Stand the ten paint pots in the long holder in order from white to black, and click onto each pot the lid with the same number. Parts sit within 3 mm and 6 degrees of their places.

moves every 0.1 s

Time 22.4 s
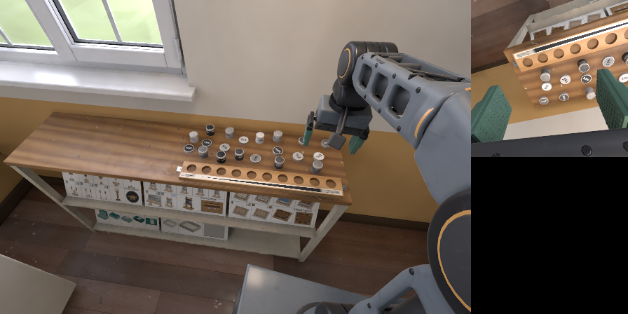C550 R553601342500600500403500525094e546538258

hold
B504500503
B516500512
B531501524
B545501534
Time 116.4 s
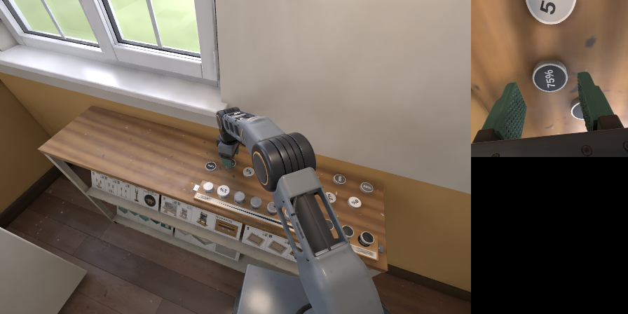C551 R493673389500600500466500406058e520587317

hold
hold
R500507499
R499514499
R499518499
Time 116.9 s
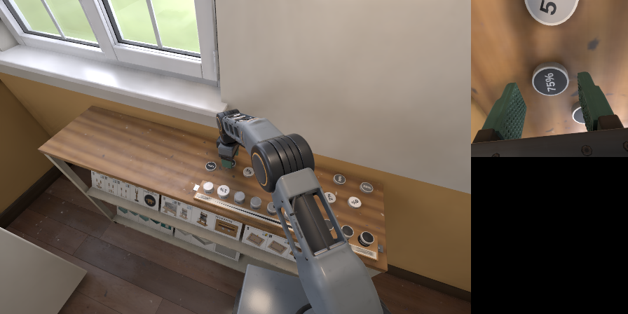C550 R493676389500600500466500406058e520588318

R500514500
R500510500
R500508500
hold
R500501500
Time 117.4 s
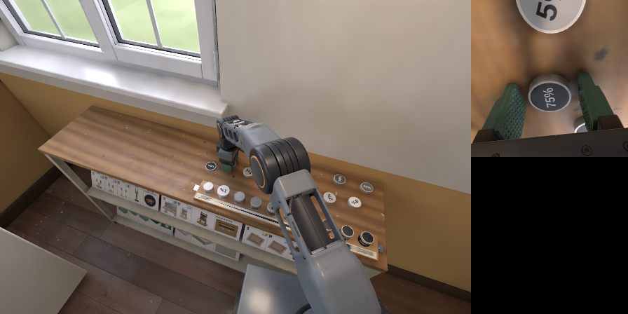C550 R492681389500600500466500406058e519591319

hold
hold
R500500500500501500472
hold
hold
hold
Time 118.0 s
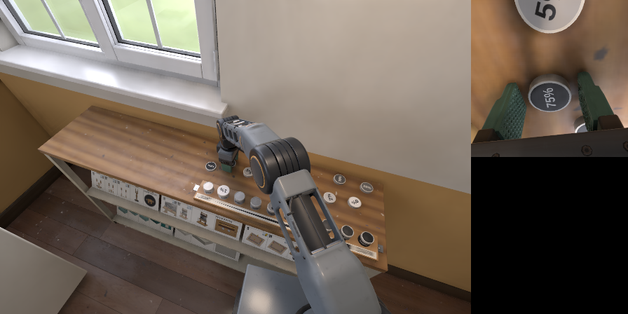C550 R492681389500600500465500406057e519591319

hold
hold
hold
hold
R501493500
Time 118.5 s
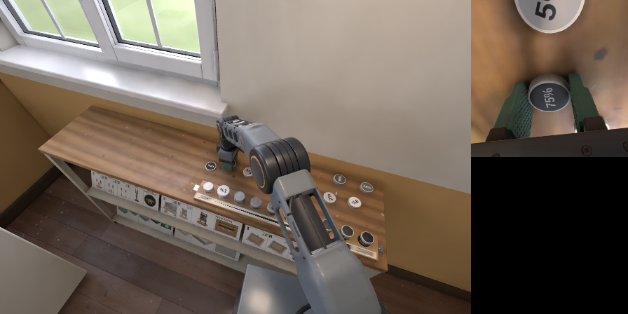C550 R492681389500600500465500406041e519591319

R502480499
R507468494
R515462487
R525464479
R534472473
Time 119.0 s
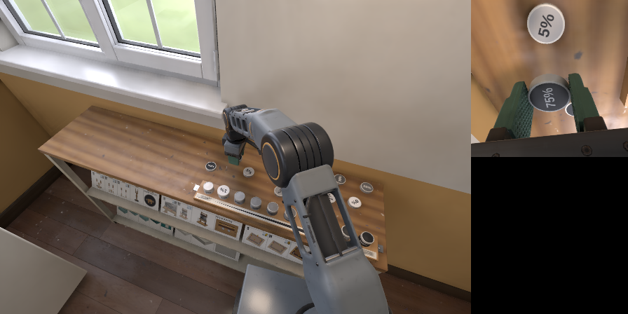C550 R500665383500600501465501406041e524576313

R539483468
R541491466
R542496466
R542499466
R543500465
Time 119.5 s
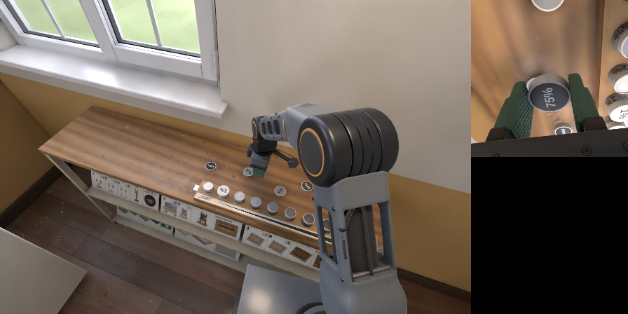C550 R521661365500600501465500406041e534559302

R542500465
R542500466
R542500466
R542500466
R542500466
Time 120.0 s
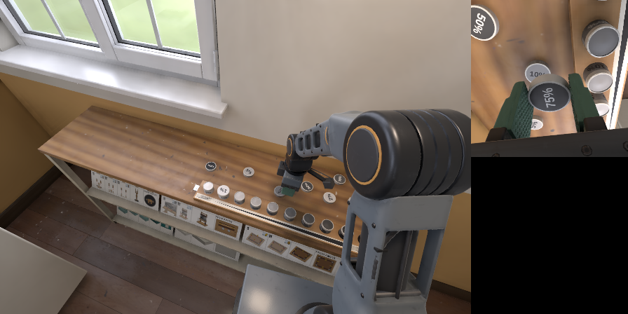C550 R543661347500600501465500406041e544549291

R542500466
R542500466
R542500466
R542500466
R542500466
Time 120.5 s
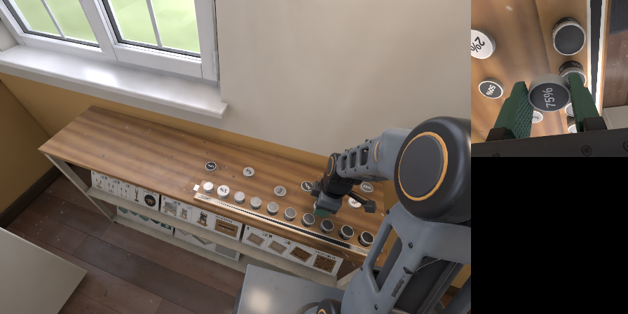C550 R565661329499600501465500406041e552544280

R542501466
R538503470
R530505476
R520505485
R510503493
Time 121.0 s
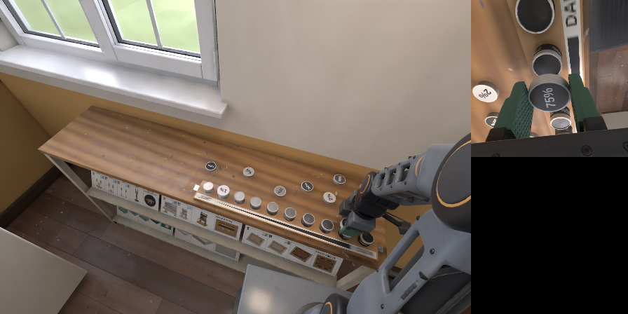C550 R580663317500600501465500406041e558543274

hold
hold
hold
R504506500
R507512500
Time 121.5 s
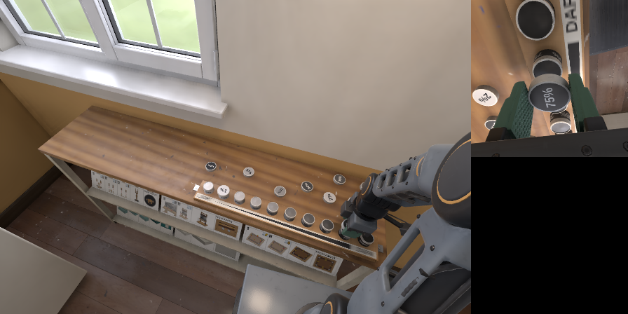C550 R582664317500600500465500406041e559543275

R506514500
R502513500
R500511500
R500508500
R500506500
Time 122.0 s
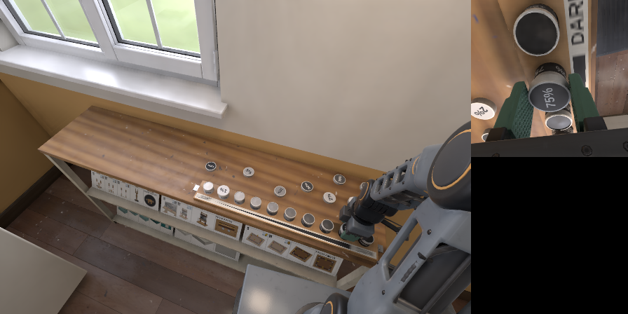C550 R583670317500600500465500406041e563546280

R500506500
R500507500
R500506500
hold
hold
R500500500
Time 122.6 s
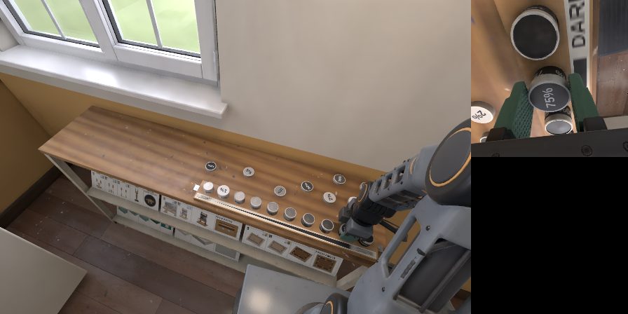C550 R583672317500600500465500406041e564547282

hold
hold
hold
R500500501500500500517
hold
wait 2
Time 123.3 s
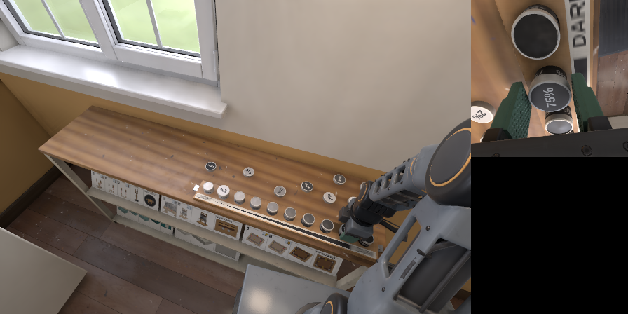C550 R583671317500600500465500406051e564547282

hold
hold
hold
hold
R501491501
R504483505
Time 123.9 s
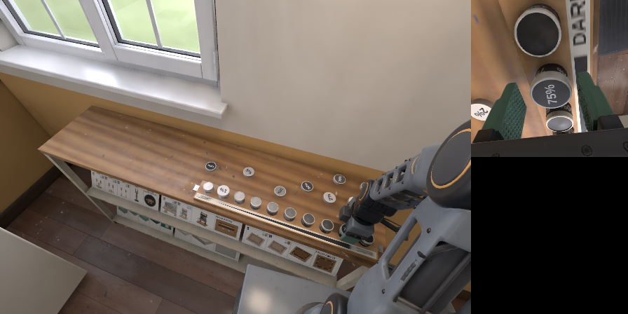C550 R583669317500600500465500406058e563546281

R512483518
R520490531
R525500538
R525507539
R525512538
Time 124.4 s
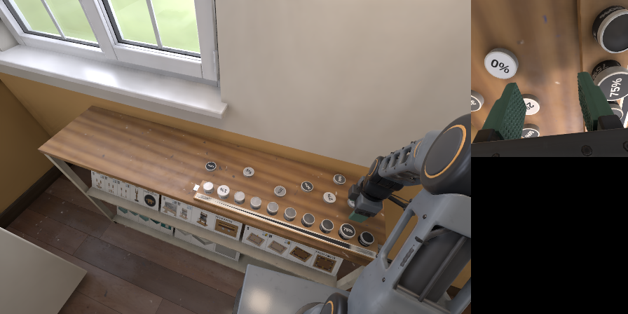C550 R594667334500600500465500406058e567550286

R524513537
R520513530
R514512521
R507508511
hold
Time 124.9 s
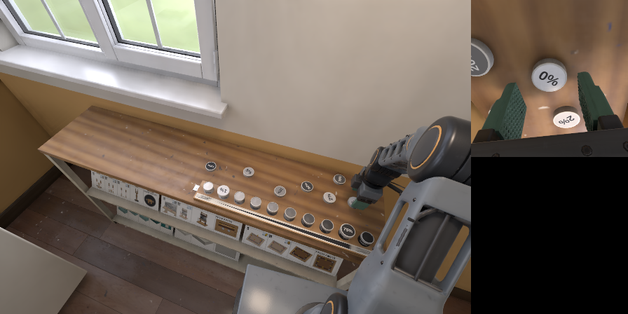C550 R601673346500600500465500406058e573560297

R500500500
R500499500500499500500
hold
R500500500500500500500
R500501499
R500508499
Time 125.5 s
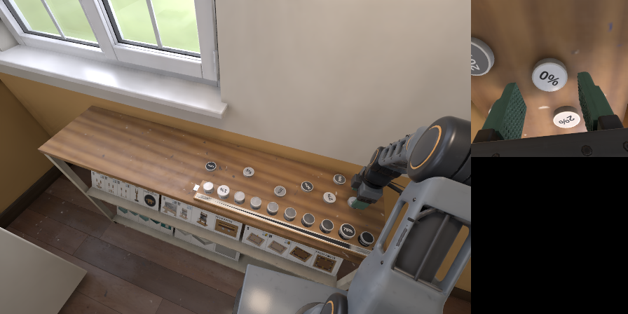C550 R601673346500600500465500406058e573560297

R500514500
R500516501
R500514500
R500510500
R500508500
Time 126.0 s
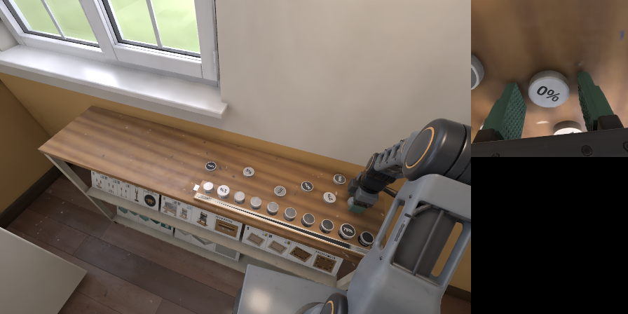C550 R601680346500600500465500406058e575564300

hold
hold
R500500500
hold
R500500500500500500472
hold
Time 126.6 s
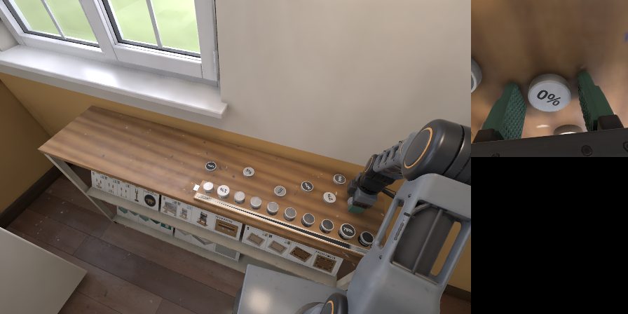C550 R601681346500600500465500406058e575564300

hold
hold
hold
hold
R500498500
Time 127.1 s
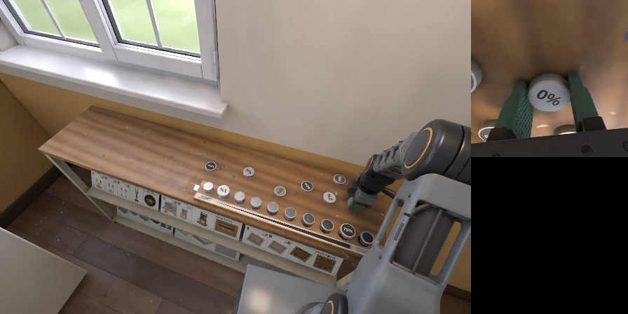C550 R601681346500600500465500406040e575564300

R499487500
R496473500
R484463501
R471461502
R459468504
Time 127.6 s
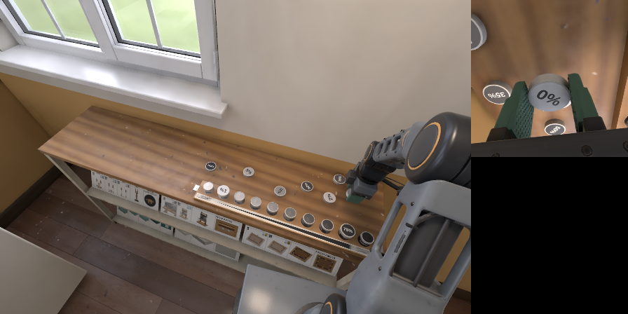C550 R593665346500600501465501406040e569556294

R451478505
R446489505
R445495505
R444499505
R444500506
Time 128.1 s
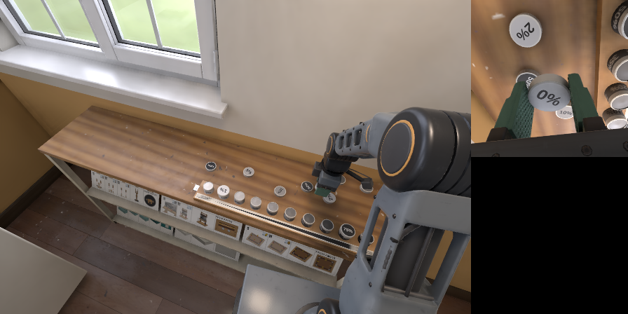C550 R565661349501600500465500406040e555550291

R444500506
R444500506
R444500505
R443500505
R443500505
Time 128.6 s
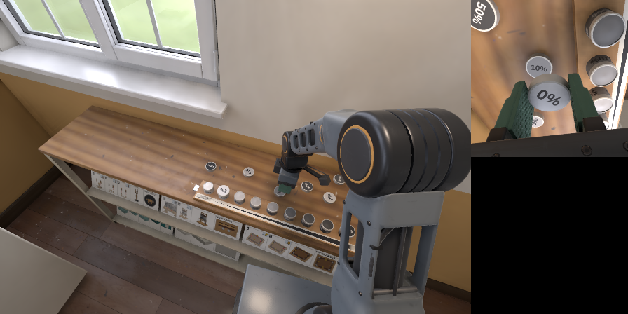C550 R536661351501600500465500406040e543550292

R443501506
R444501506
R445500505
R444500505
R443500505
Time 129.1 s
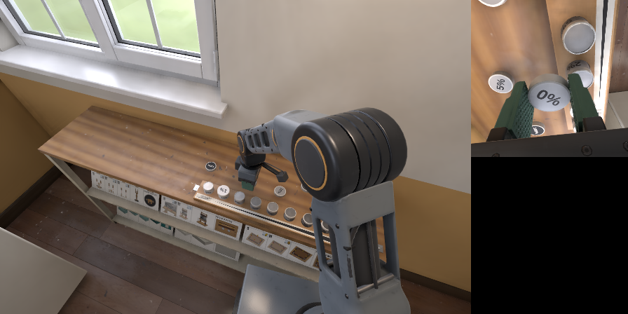C550 R507661354500600500465500406040e530554294

R444501506
R444501506
R444501506
R446502505
R455504504
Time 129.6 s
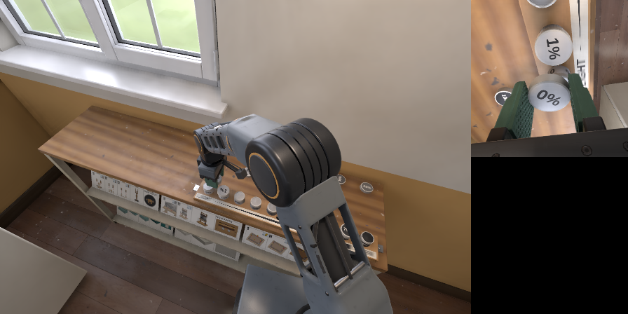C550 R478661357501600500465500406040e517562298

R467506503
R483504502
R494502500
hold
hold
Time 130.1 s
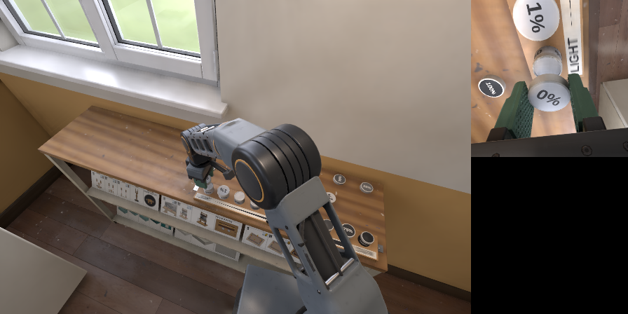C550 R472663357500600500465500406040e512566299

R504506500
R507512499
R506515498
R502513499
R501511500
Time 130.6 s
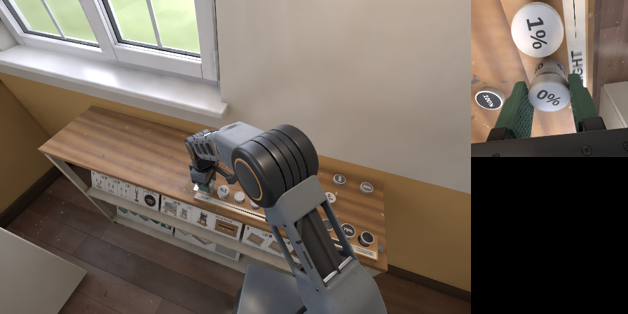C550 R474668357500600500465500406040e512567301

R500508500
R500506500
R500506500
R500506500
R500506500
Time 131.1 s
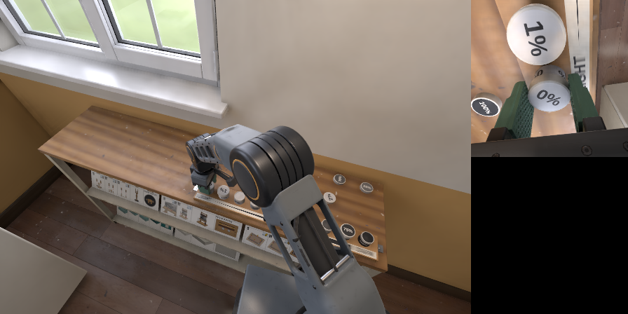C550 R474672357500600500465500406040e511569302

hold
hold
R500500501
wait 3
R500500500
hold
hold
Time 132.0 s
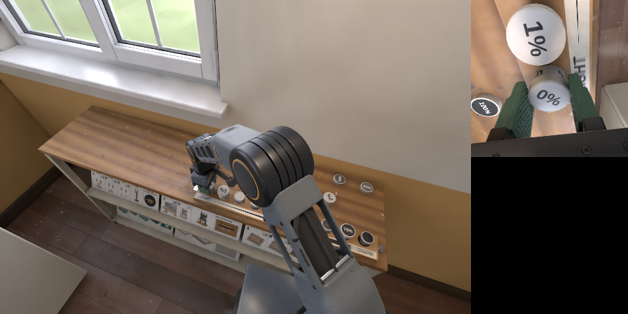C550 R474671357500600500465500406040e511569302

hold
R500500500500500500518
hold
hold
hold
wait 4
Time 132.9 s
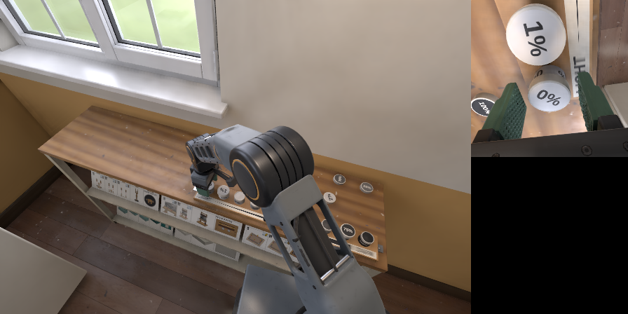C550 R474672357500600500465500406058e511569302

R500489503
R500480509
R500483525
R500496542
R500508552
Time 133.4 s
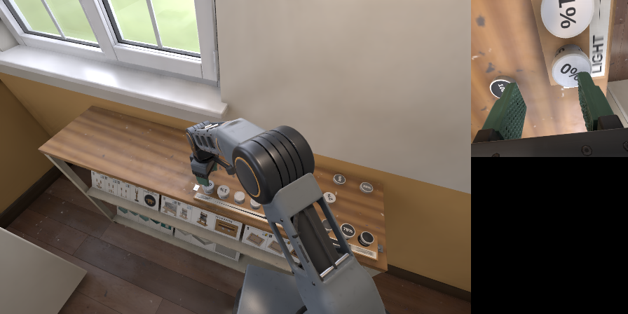C550 R473666367500600500466500406058e512572305

R500514551
R500516541
R500515529
R500510515
hold
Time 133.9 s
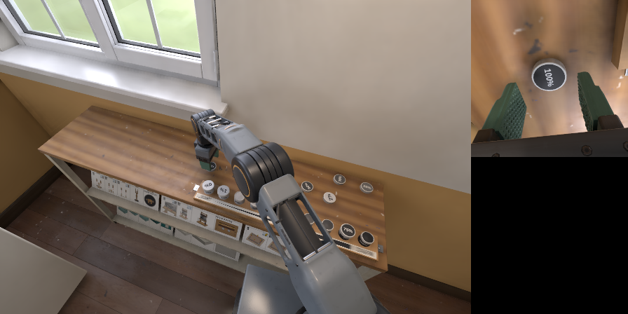C551 R473673385500600499466499406058e511592315

hold
hold
hold
R500508500
R500515500
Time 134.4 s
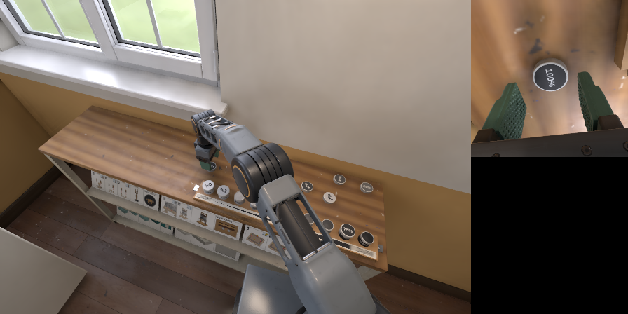C550 R473674385500600500466500406058e511593316

R500517499
R500514499
R500511500
R500508501
hold
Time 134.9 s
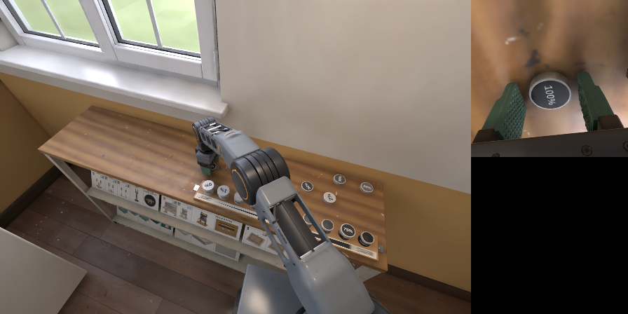C550 R473681385500600500466500406058e510597317

hold
R500500500
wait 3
R500500500500500500472
hold
hold
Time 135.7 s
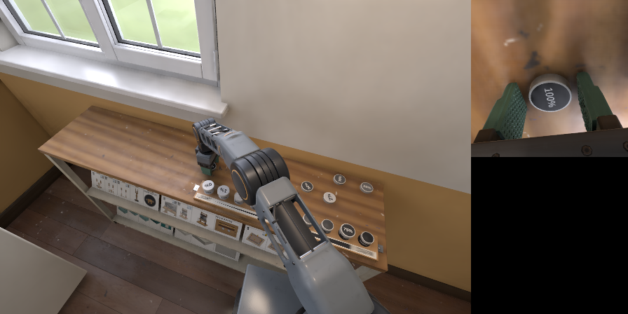C550 R473681385500600500466500406052e510597317

hold
hold
hold
hold
hold
R501492499
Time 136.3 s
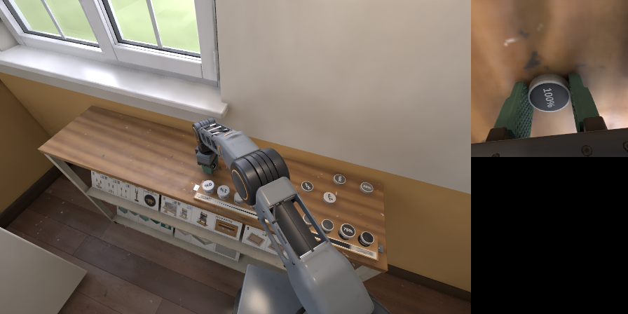C550 R473681385500600500466500406041e510597317

R502479499
R508467495
R519461489
R530463482
R539472476
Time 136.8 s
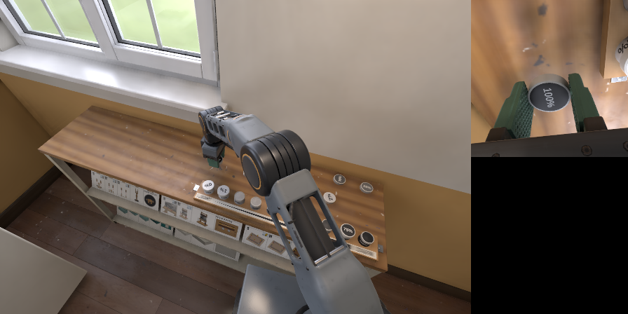C550 R482664380500600500466500406041e515580312

R544484472
R548492471
R549496471
R548499471
R548500471
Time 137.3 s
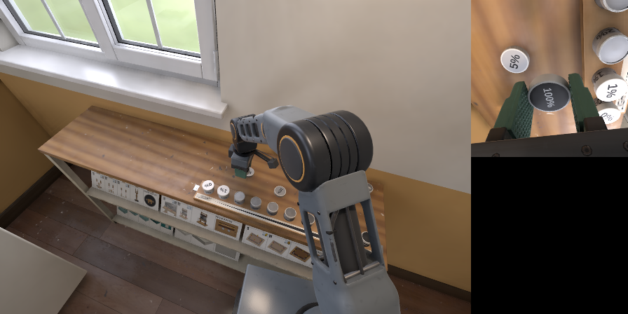C550 R507661365500600500466500406041e527561302

R548500471
R549500471
R548500471
R548500472
R548500472
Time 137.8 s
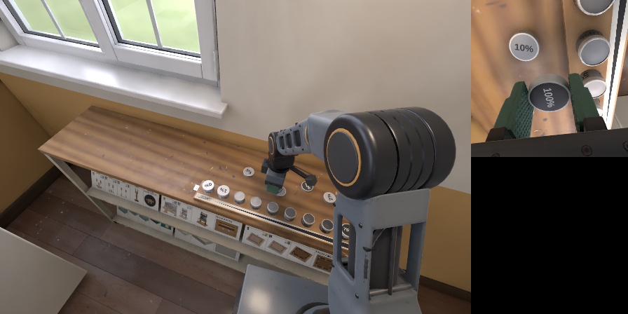C550 R532661350500600500465500406041e539551292

R548500471
R548500471
R548500471
R549500471
R548500471
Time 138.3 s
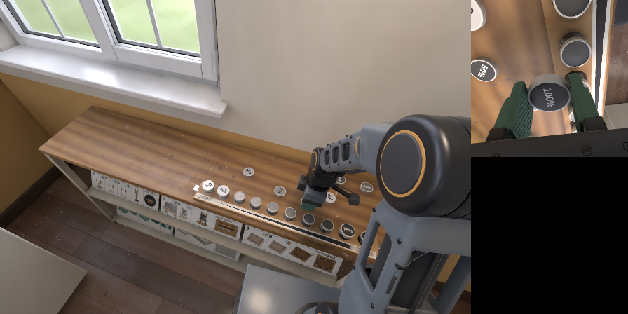C550 R557661335499600500465500406041e549545283

R548500472
R548500472
R549500471
R549500471
R549502471
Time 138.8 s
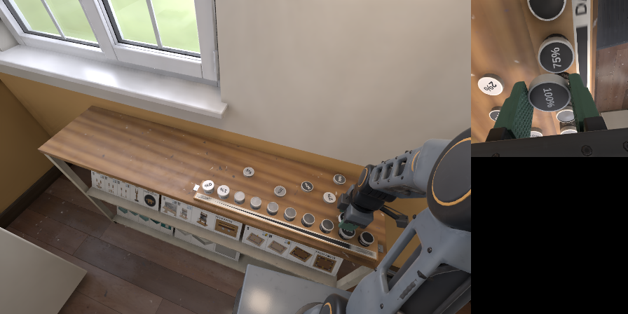C550 R582661320499600500465500406041e558543275

R544503475
R534505480
R523505487
R511503494
hold
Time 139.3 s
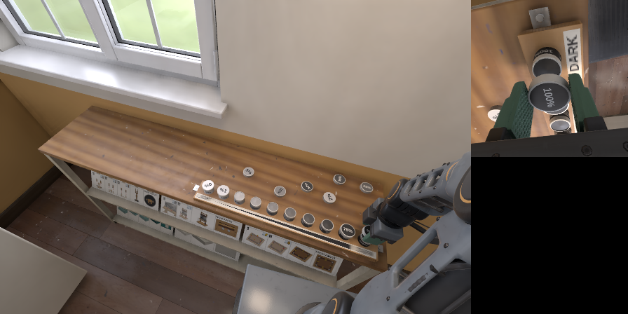C550 R594663312500600500465500406041e564544273

hold
hold
hold
R504506500
R507513500
R506515500
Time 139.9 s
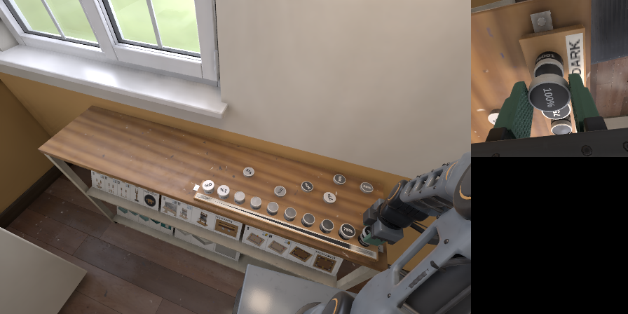C550 R596665312500600500466500406041e566545275

R502513500
R500510499
R500508500
R500507500
R500506500
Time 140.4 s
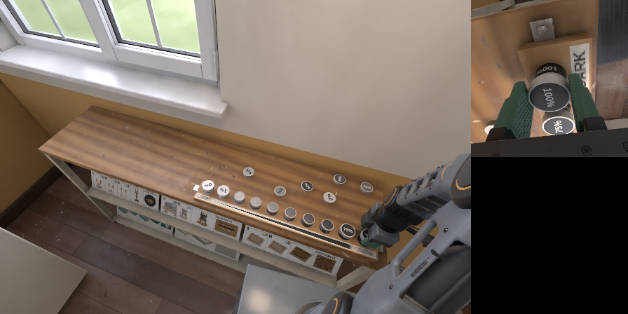C550 R596670312500600500465500406041e570547279

R500508500
R500509500
hold
R500504501
hold
hold
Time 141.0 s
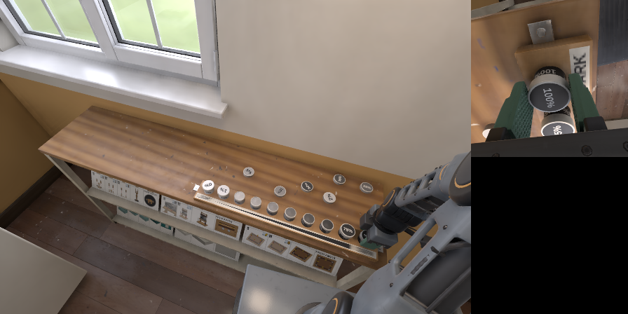C550 R596672312500600500465500406041e570548280

R500500500
hold
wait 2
R500500501500500500517
hold
hold
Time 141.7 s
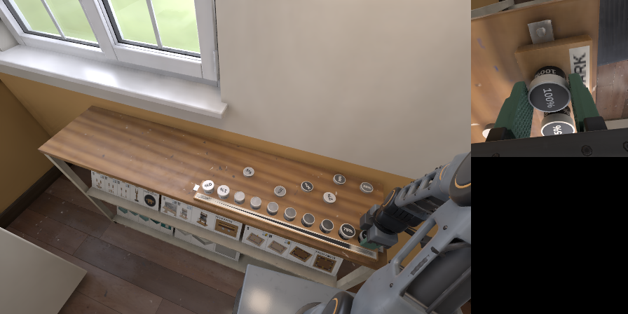C550 R596672312500600500465500406041e570548280

hold
hold
hold
hold
hold
R498491503
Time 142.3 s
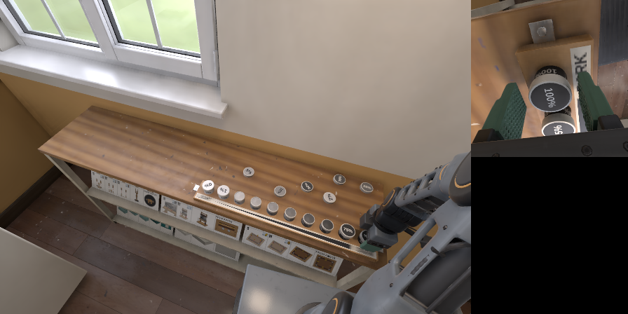C550 R596672312500600500465500406058e570548279

R495482508
R486482522
R478489535
R473497542
R472501543
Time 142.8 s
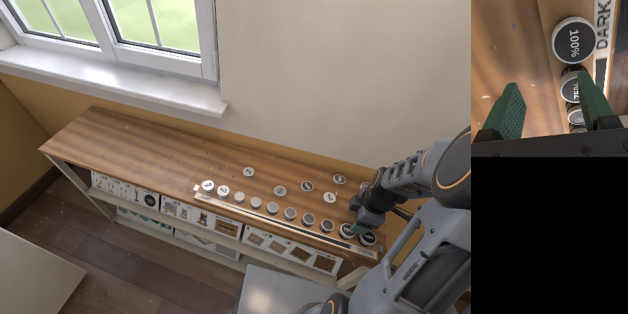C550 R588665325500600500465500406058e564547281

R472505543
R472507543
R472508543
R472508543
R472509543
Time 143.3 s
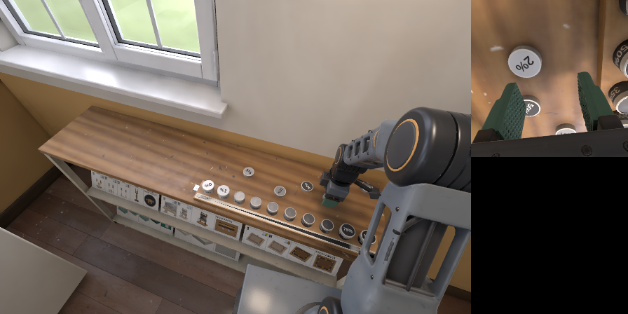C550 R573668347500600500465500406058e559553295

R473509541
R478510534
R485510525
R492506514
hold
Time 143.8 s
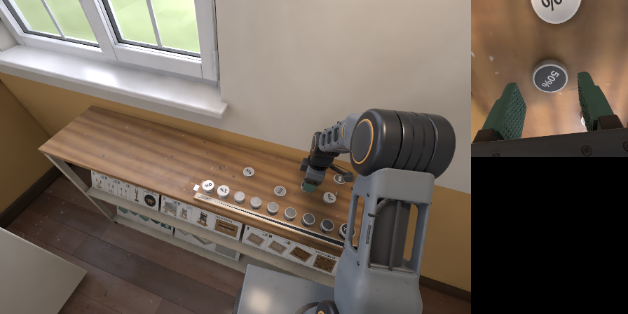C551 R563673362500600500465500406058e555561305

R500500500
hold
R500502500
R500508499
R500514499
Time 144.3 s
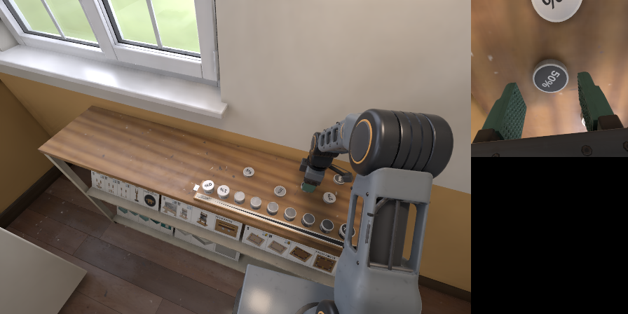C550 R563674362500600500465500406058e555562305

R500516500
R500514500
R500510500
R500508500
hold
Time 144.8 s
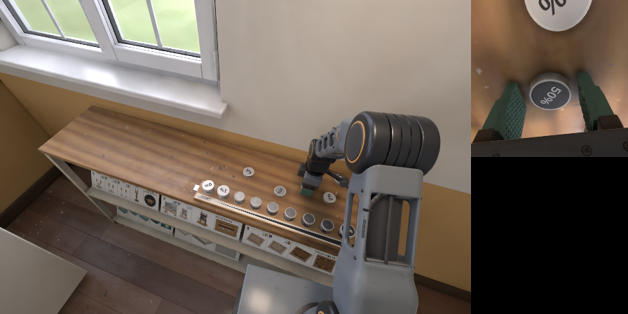C550 R563681362500600500465500406058e555565309

hold
hold
hold
R500500500500500500472
hold
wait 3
